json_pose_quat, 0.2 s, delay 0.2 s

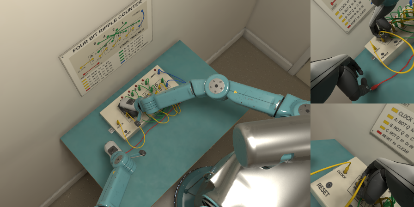R 594 111 67, -2 18 -98, 98 17 1, 0, tips 18 36 105, 19 54 106, 7 44 70. L 481 271 92, 0 0 -100, -100 1 0, 4, tips 18 -33 106, 18 -61 108, 6 -44 74. Base. Camera 151 345 1387, 27 -26 -93, -69 -73 0
{"right": {"position": [0.594, 0.111, 0.067], "rotation": [0.064, -0.640, -0.764, -0.062], "gripper": 0.000, "thumb": [0.018, 0.036, 0.105], "index": [0.019, 0.054, 0.106], "middle": [0.007, 0.044, 0.070]}, "left": {"position": [0.481, 0.271, 0.092], "rotation": [0.001, -0.704, 0.710, 0.000], "gripper": 0.004, "thumb": [0.018, -0.033, 0.106], "index": [0.018, -0.061, 0.108], "middle": [0.006, -0.044, 0.074]}, "base": [0.000, 0.000, 0.000]}

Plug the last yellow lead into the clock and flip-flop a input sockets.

{"right": {"position": [0.590, 0.110, 0.047], "rotation": [0.065, -0.640, -0.763, -0.057], "thumb": [0.018, 0.039, 0.105], "index": [0.020, 0.050, 0.106], "middle": [0.007, 0.044, 0.068]}, "left": {"position": [0.482, 0.271, 0.091], "rotation": [0.000, -0.704, 0.710, 0.000], "thumb": [0.018, -0.034, 0.106], "index": [0.018, -0.060, 0.108], "middle": [0.006, -0.043, 0.074]}}
